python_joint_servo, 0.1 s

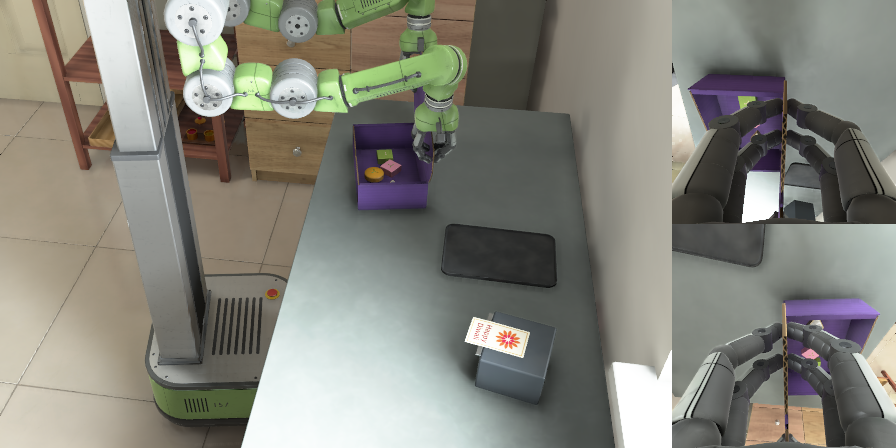R joints 2 2 73 32 140 135 -50, 564 -170 184, 0 18 -98, -100 0 0, 0, tips 18 -6 146, 18 8 146, -18 8 146, -18 -6 146. L joints -3 6 56 51 132 146 -50, 562 125 183, 1 -17 -98, 100 2 0, 0, tips 18 7 146, 18 -7 146, -18 -7 146, -18 7 146. Torso joints 805. Base. Camera 314 -1572 1208, 2 75 -66, 100 -3 -1
right.servo_j([0.035, 0.034, 1.267, 0.560, 2.446, 2.358, -0.868])
right.gripper.move(0.000)
right.move_thumb(0.018, -0.006, 0.146)
right.move_index(0.018, 0.008, 0.146)
right.move_middle(-0.018, 0.008, 0.146)
right.move_ring(-0.018, -0.006, 0.146)
left.servo_j([-0.059, 0.104, 0.985, 0.886, 2.312, 2.543, -0.867])
left.gripper.move(0.000)
left.move_thumb(0.018, 0.007, 0.146)
left.move_index(0.018, -0.007, 0.146)
left.move_middle(-0.018, -0.007, 0.146)
left.move_ring(-0.018, 0.007, 0.146)
torso.move(0.805)
base.move(0.000, 0.000, 0.000)

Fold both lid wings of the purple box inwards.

right.servo_j([0.035, 0.005, 1.272, 0.598, 2.449, 2.353, -0.812])
right.move_thumb(0.018, 0.007, 0.140)
right.move_index(0.018, -0.010, 0.136)
right.move_middle(-0.018, -0.011, 0.137)
right.move_ring(-0.018, 0.013, 0.136)
left.servo_j([-0.061, 0.078, 0.985, 0.928, 2.311, 2.541, -0.812])
left.move_thumb(0.018, -0.005, 0.140)
left.move_index(0.018, 0.011, 0.137)
left.move_middle(-0.018, 0.012, 0.136)
left.move_ring(-0.018, -0.011, 0.136)
